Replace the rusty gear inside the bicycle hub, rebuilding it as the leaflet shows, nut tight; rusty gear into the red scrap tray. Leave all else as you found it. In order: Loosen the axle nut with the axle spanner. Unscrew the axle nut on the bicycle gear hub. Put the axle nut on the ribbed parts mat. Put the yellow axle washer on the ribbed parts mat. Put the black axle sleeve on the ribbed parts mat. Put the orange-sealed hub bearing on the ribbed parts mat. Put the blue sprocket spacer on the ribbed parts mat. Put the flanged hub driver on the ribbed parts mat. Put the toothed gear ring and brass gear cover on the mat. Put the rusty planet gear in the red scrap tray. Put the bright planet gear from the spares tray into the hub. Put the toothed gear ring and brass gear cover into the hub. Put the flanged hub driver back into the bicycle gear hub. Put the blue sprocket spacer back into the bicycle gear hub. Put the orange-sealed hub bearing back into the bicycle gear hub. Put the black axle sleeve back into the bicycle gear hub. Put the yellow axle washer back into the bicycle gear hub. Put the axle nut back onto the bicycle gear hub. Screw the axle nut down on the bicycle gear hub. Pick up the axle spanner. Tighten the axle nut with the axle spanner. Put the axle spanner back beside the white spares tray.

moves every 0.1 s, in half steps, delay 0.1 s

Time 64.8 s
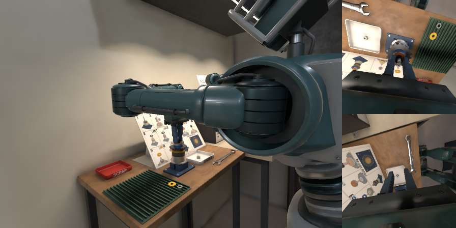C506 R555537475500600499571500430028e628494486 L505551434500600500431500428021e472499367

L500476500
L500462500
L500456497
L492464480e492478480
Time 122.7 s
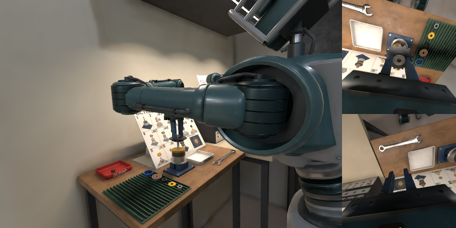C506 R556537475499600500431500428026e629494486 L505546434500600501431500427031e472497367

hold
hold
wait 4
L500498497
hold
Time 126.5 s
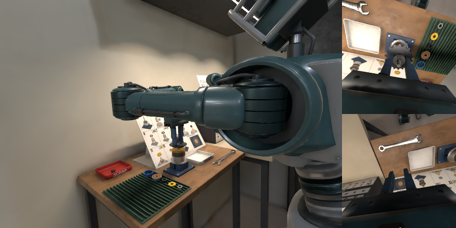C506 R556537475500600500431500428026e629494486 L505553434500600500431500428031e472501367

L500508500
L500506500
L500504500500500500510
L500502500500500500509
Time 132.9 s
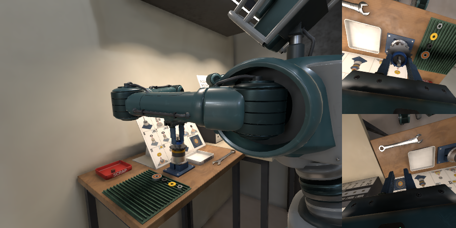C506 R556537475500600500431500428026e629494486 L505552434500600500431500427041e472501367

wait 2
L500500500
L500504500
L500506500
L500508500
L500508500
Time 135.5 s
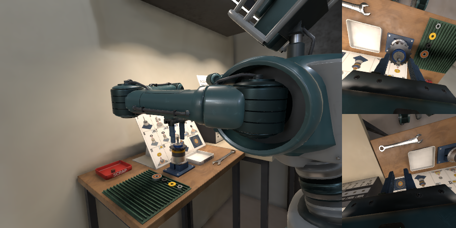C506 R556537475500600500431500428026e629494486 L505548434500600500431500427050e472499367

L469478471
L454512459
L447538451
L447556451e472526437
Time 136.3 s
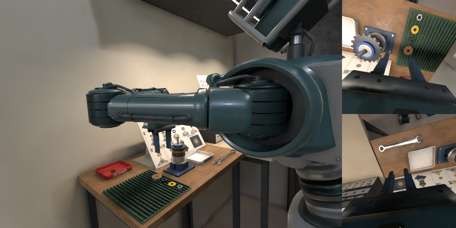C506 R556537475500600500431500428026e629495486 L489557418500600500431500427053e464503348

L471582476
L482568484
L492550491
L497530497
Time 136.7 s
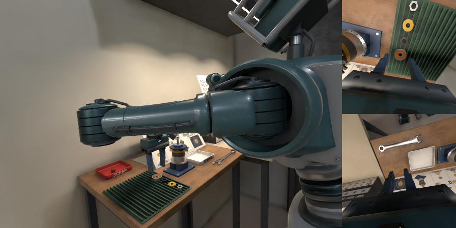C506 R556537475500600500431500428026e629494486 L483573413500600500431500428053e462511341

L499516499
hold
hold
hold
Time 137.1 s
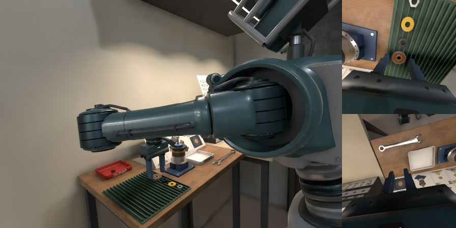C506 R556537475500600500431500428026e629494486 L482577412500600500431500428053e462513341

L501508501
L501516501
L501514501
L501508501
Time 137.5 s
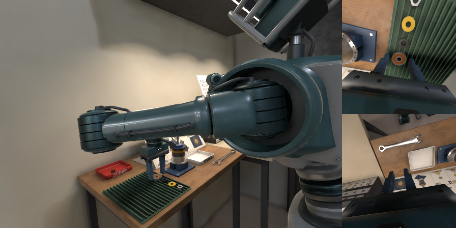C506 R556537475500600500431500428026e629494486 L482579412500600500431500428053e463514341

hold
L500502500
L500500500500500500476
hold
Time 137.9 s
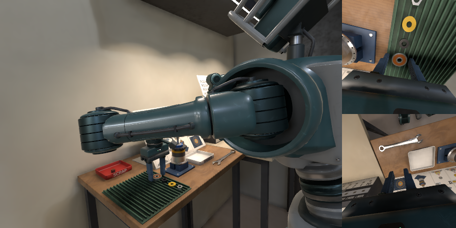C506 R556537475500600500431500428026e629494486 L482580412500600500431500428053e463514341

hold
hold
hold
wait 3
L500486500
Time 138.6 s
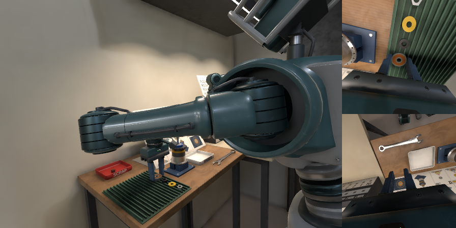C506 R556537475500600500431500428026e629494486 L482580412500600500431500428039e463514341

L500470500
L503450503e499474501
L508438506e499466504
L518426516e501464518
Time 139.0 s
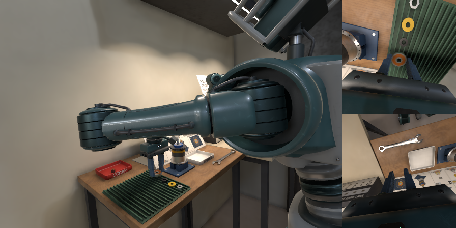C506 R556537475500600500431500428026e629494486 L483574412500600500431500428039e462512341

L525424523e504464530
L531422529
L538426533
L542434537
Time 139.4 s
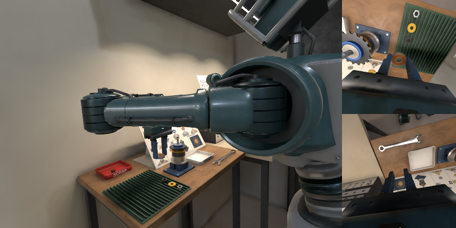C506 R556537475500600500431500428026e629494486 L487558417500600500431500427039e463504346

L545438543
L549442547
L550452546
L548474543
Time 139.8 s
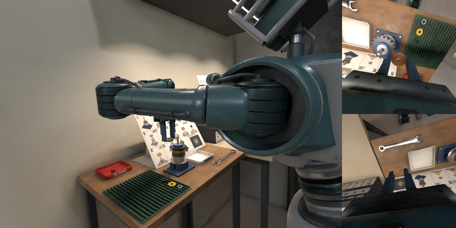C506 R556537475500600500431500428026e629494486 L497544426500600500431500427039e467497358

L541496539
L524506524
L508510509
L500510500
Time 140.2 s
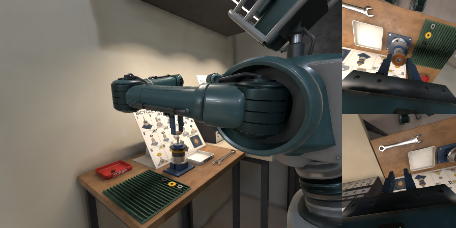C506 R556537475500600500431500428026e629494486 L505542434500600500431500427039e473496368

L499510499
hold
hold
hold
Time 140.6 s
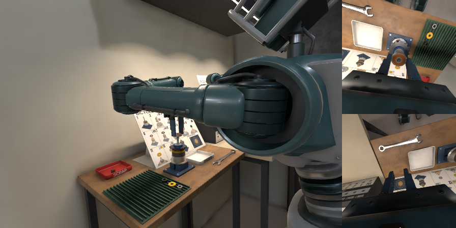C506 R556537475500600500431500428026e629494486 L505543434500600500431500427039e472497367

hold
L500502500
L500504500
L500508500
L500510500
L500510500e500498500
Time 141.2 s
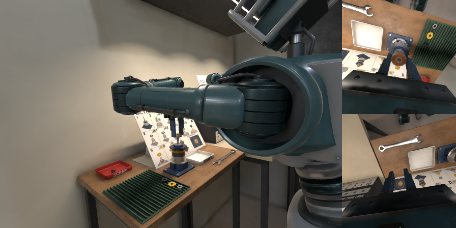C506 R556537475500600500431500428026e629494486 L505544434500600500431500427039e472497367

L500508500
L500508500
L499510499
L499510499
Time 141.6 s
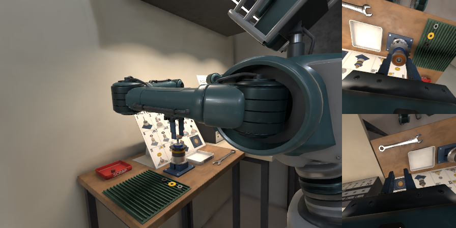C506 R556537475500600500431500428026e629494486 L505547434500600500431500427039e472497367

L500510500
L500510500
L500510500
L499510501
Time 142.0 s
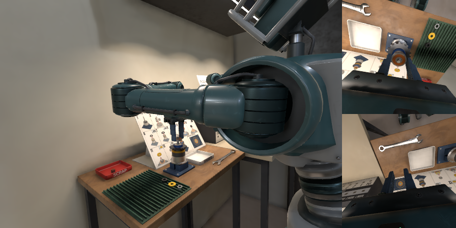C506 R556537475500600500431500428026e629494486 L505549434500600500431500427039e472499367

L499514501
L500500500
hold
hold
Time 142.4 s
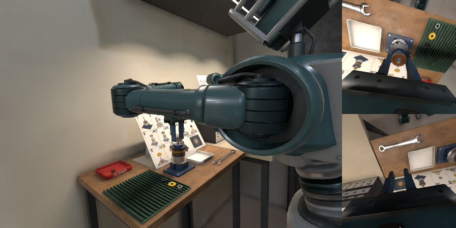C506 R556537475499600500431500428026e630494486 L505549434500600500431500427039e472499367

hold
hold
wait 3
L501498501
L501500501
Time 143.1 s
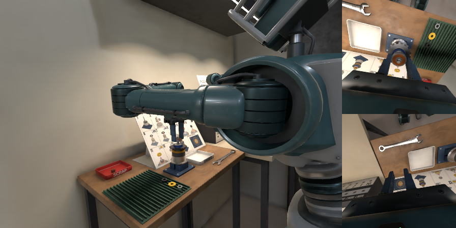C506 R556537475500600500431500428026e629494486 L505549434500600500431500427039e472499367

L499502501
L499506501
L500506500
L500506500
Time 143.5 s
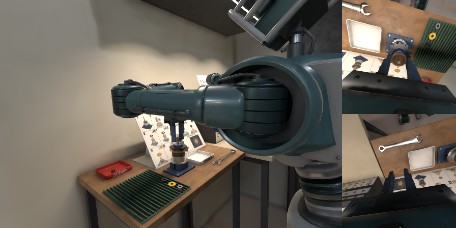C506 R556537475500600500431500428026e629494486 L505550434500600500431500427039e472499367

L500508500
L500508500
L500508500
L500506500
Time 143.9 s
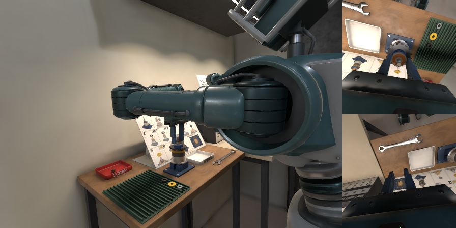C506 R556537475500600500431500428026e629494486 L505551434500600500431500427039e472500367

L500506500
L500506500
L500504500500500500510
L500502500500500500509
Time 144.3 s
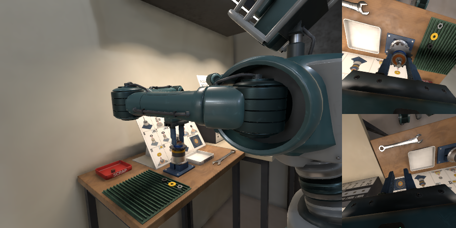C506 R556537475500600500431500428026e629494486 L505553434500600500431500427039e472501367

hold
hold
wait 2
L499480499
L500460500
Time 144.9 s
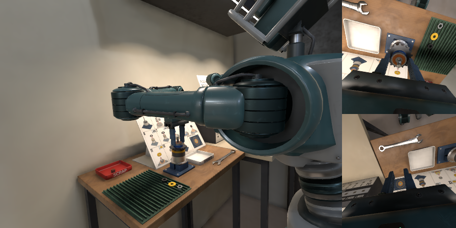C506 R556537475500600500431500428026e629494486 L505553434500600500431500427048e472501367

L500452500
L500456497
L490468482
L481484463
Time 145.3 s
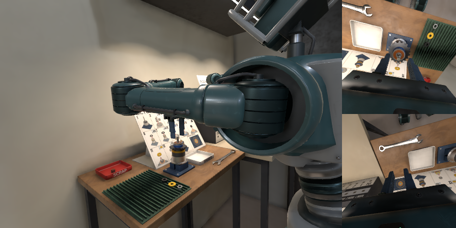C506 R556537475500600500431500428026e629494486 L505544434500600500431500427048e472497367

L471512442
L465536433e467516429
L465554433e470522426
L467562437500500500487
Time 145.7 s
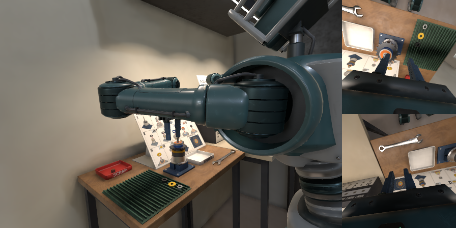C506 R556537475500600500431500428026e630494486 L499546423500600500431500427048e467498356

L469570443
L472574449
L478578457
L481582463
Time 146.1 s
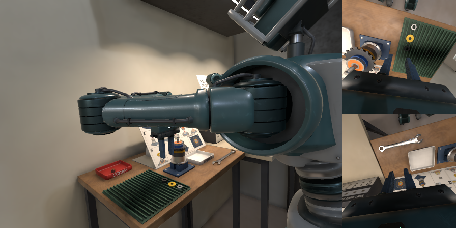C506 R556537475500600500431500428026e630494486 L493560410500600500431500427035e462505342

L488570476
L493552487
L499530496
L500514500
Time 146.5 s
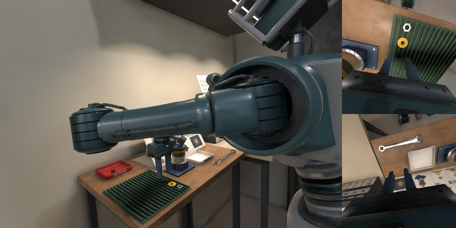C506 R556537475500600500431500428026e630494486 L490575405500600500431500428035e462513336

L499504501
hold
L500500500
hold
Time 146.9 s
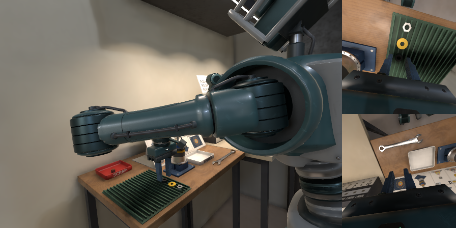C506 R556537475500600500431500428026e629494486 L490577404500600500431500428035e462513336

hold
L500510500
L500518500e501502504
L500516500
L500508500
L500504500
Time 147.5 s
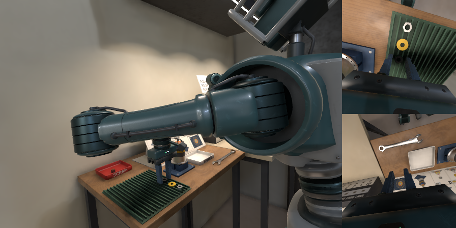C506 R556537475500600500431500428026e629494486 L490579404500600500431500428035e462514336

hold
L500500500500500500476
hold
hold
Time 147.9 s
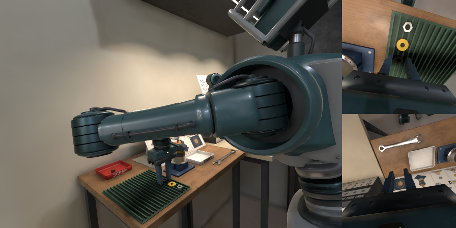C506 R556537475500600500431500428026e629494486 L490580404500600500431500428033e462514336

hold
hold
hold
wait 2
L500486500
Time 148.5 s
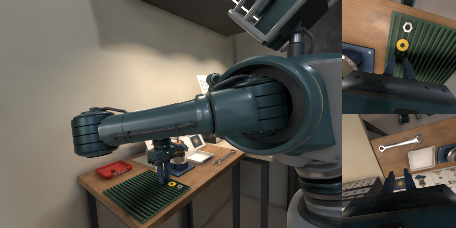C506 R556537475500600500431500428026e630494486 L490580404500600500431500428021e462514336

L501470501
L503452506
L504438510
L511426520
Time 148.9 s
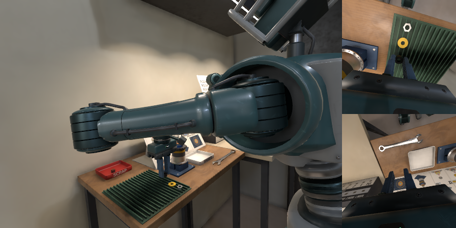C506 R556537475500600500431500428026e630494486 L491572405500600500431500428021e462512336

L517420531
Re500500500 L521422541e508458548
L526428547
L528434551
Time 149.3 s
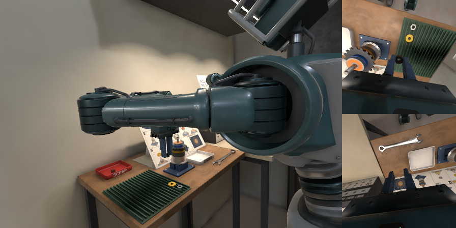C506 R556537475500600500431500428026e629494486 L494556412500600500431500427021e463504343

L531436557
L533444563
L533452565500502500500
L530474560
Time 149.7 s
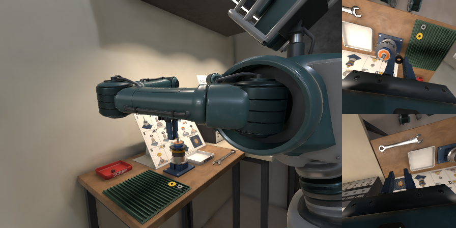C506 R556537475500600500431500428026e629494486 L501543425500600500431500427021e467497357

L526496550
L515508530
L504512510
L500512500
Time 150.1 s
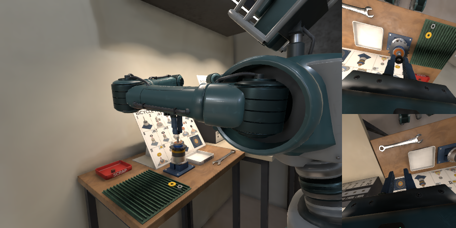C506 R556537475500600500431500428026e629494486 L505542434500600500431500428021e472496368

L499510499
hold
L500502500
hold
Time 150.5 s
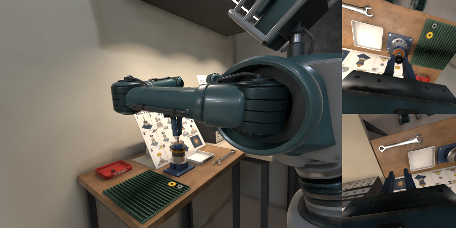C506 R556537475500600500431500428026e629494486 L505544434500600500431500428021e472497367

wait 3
L500504500
L500508500
L500510500
L500510500
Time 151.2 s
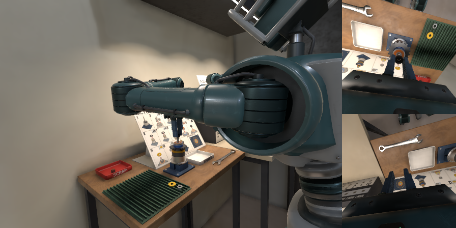C506 R556537475500600500431500428026e630494486 L505545434500600500431500428021e472497367

L500510500
L500512500
L500512500
L500510500e500500500
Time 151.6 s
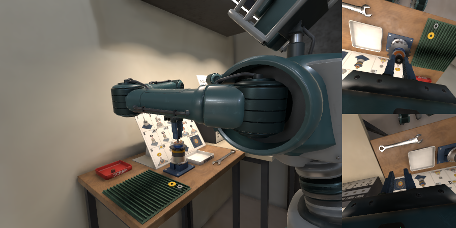C506 R556537475500600500431500428026e630494486 L505547434500600500431500428021e472499367

L500510500e500500500
L500510500e500500500
L499512499
L499510501
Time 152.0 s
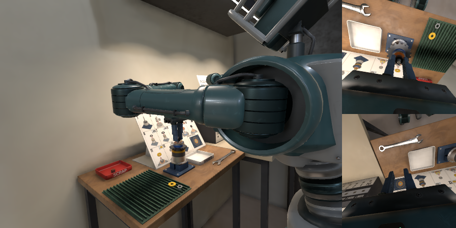C506 R556537475500600500431500428026e630494486 L505549434500600500431500428021e472499367

L500508500
L500506500
L500502500500498500510
L500500500500498500509
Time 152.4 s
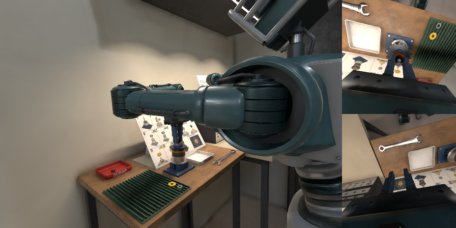C506 R556537475500600500431500428026e629494486 L505551434500600500431500428021e472500367

L500500500500500500500
hold
hold
hold
L500468500
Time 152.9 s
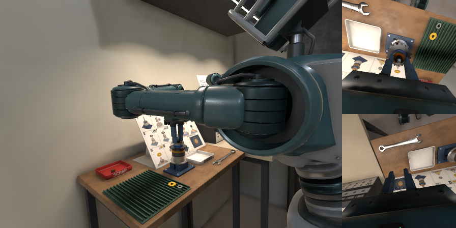C506 R556537475500600500431500428026e629494486 L505551434500600500431500428030e472500367

L500442497
L497450480
L492476457
L485510433
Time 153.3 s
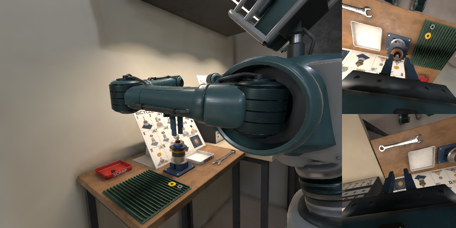C506 R556537475499600500431500428026e629494486 L505542431500600500431500428030e471496366

L480538419
L480556416
L482564422500500500514e474526422
L484572429
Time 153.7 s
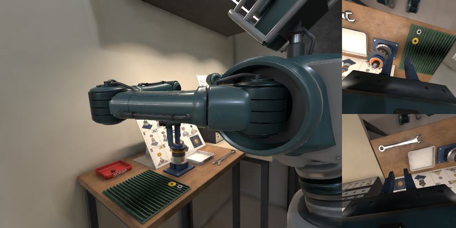C506 R556537475500600500431500428026e630494486 L501551414500600500431500428030e465500351

L484578435
L486584443
L491586453
L493574470499500501500
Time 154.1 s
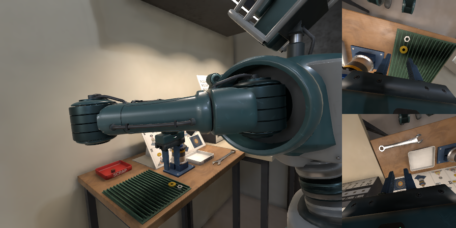C506 R556537475500600500431500428026e630494486 L498568401500600500431500428044e462508337

L496554484
L499530496
L500514500
L500506500
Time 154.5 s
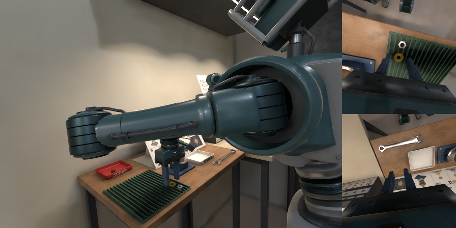C506 R556537475500600500431500428026e630494486 L497578398500600500431500428044e462514333

L500502500
hold
hold
L500506500
L501512501
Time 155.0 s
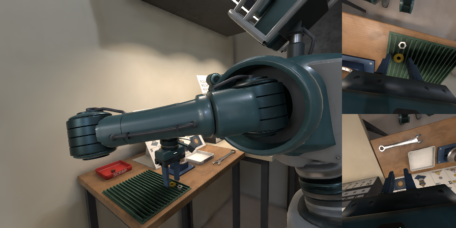C506 R556537475500600500431500428026e629494486 L497578398500600500431500428044e462514333

L501512501
L499506501
hold
L500502500
